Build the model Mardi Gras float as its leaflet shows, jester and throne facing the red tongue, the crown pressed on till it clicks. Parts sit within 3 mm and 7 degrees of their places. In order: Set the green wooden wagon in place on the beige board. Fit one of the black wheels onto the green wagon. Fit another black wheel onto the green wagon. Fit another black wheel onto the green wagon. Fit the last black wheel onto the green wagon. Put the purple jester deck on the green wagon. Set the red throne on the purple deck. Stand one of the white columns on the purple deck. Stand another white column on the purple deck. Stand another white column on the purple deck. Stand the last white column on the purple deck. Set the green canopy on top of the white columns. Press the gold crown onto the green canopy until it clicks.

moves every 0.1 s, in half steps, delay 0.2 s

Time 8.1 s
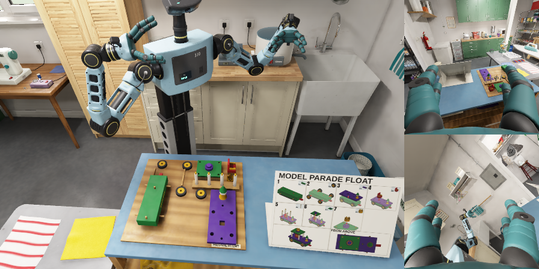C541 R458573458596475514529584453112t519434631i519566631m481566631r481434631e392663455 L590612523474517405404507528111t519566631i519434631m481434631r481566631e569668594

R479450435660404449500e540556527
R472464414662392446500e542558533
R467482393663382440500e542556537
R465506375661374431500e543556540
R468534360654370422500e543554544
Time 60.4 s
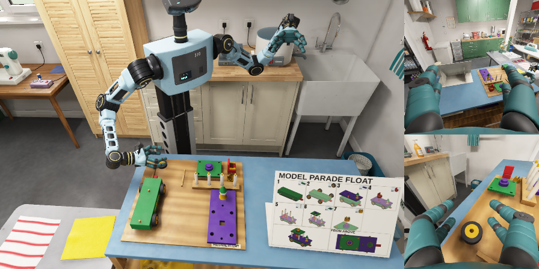C541 R439719461586532539541500409062t519461631i519539631m481539631r481461631e373670508 L590612523473517405404507528111t519566631i519434631m481434631r481566631e569668594

hold
R498520499
R498540499t500506500i500494501m500494500r500506500
R496552498t500503500i500495500m500496500r500504500
R497548501499502502500t500512498i500481497m500481497r500519497
R497532501t500505500i500495500m500495500r500505500
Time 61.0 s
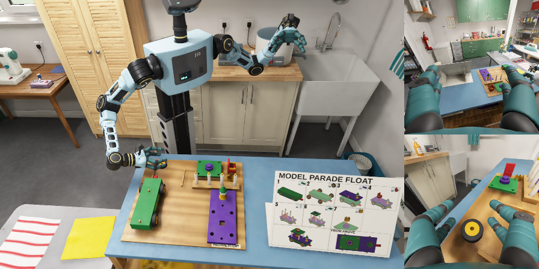C541 R439723461586532539541500409057t519464631i519537631m481537631r481463631e375672506 L590612523473517405404507528111t519566631i519434631m481434631r481566631e569668594

Rt500505500i500495500m500495500r500505500
Rt500503500i500495500m500492499r500508499
Rt500513496i500480494m500477493r500523494
R499500502t500521494i500469488m500465487r500534488
Rt500514496i500478492m500471490r500529491
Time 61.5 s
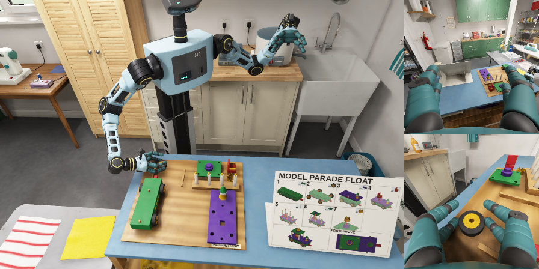C541 R439728461586533538540500408038t519472631i519526630m481531631r481469631e376674506 L590612523473517405404507528111t519566631i519434631m481434631r481566631e569668594

Rt500491503i500515504m500498500r500503500
Ri500524508
Rm500497500r500504500
R500496500m500495500r500505500
R498480499m500494500r500506500
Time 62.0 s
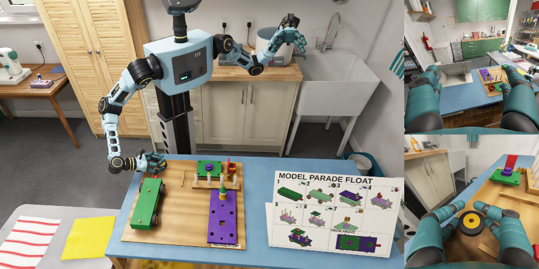C541 R439728461586533538540500408029t519475630i519521630m481531631r481469631e376674506 L590612523473517405404507528111t519566631i519434631m481434631r481566631e569668594

R498458495500498500500m500493500
R491434478498490504500r500507499
R486420457495480509500m500492499r500508499
R481428441488462519500e473464408
R482442435483448525500m500491498r500509498e481458378
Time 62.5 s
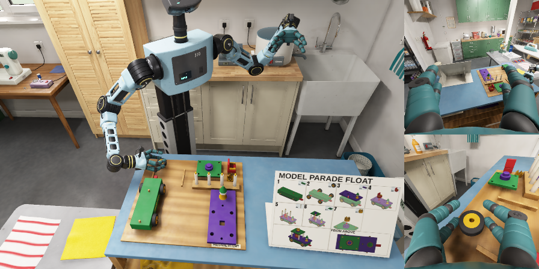C541 R438721459585535540543500410039t519473631i519527631m481531632r481469632e373670503 L590612523473516405404507528111t519566631i519434631m481434631r481566631e569668594

R483458437478438529500r500509498
R483468442475436528500m500490498r500510498
R483474446471436526500e507440380
R481476450468436524500m500489498r500511498e511428386
R479478449467434521500e512414396
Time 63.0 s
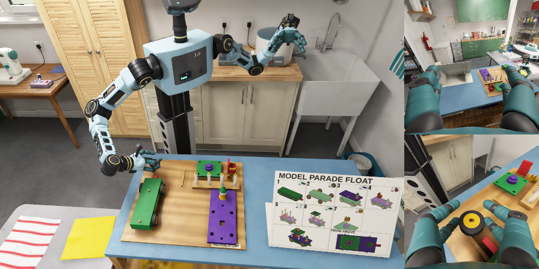C541 R435711448559553561572500430039t519472631i519528631m481530632r481470632e371663482 L590612523474517405404507528111t519566631i519434631m481434631r481566631e569668594

R476480450464434518500m500488497r500512497e517420414
R474482449461436514500
R474484449461436510500m500487497r500513497
R474486451461436507500
R472488450461434502500m500486497r500514497
